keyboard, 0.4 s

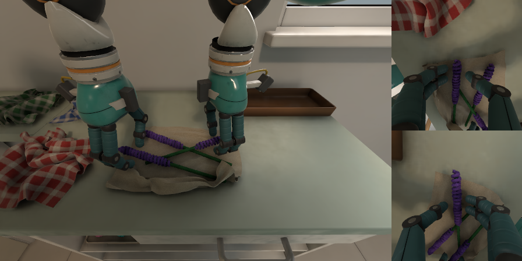R 47 223 222, 0 100 1, 32 1 -95, 32, tips 0 -25 145, 12 24 147, -12 24 147. L -125 221 188, -1 100 -1, 28 1 96, 32, tips 0 25 145, 12 -24 147, -12 -24 147. Base. Head 0 42. Camera 1050, 0 67 74, 100 0 0

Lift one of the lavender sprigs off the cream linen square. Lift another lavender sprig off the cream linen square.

R> x6 thumb 0 4 0 index 0 -4 0 middle 0 -4 0 L> x6 thumb 0 -4 0 index 0 4 0 middle 0 4 0
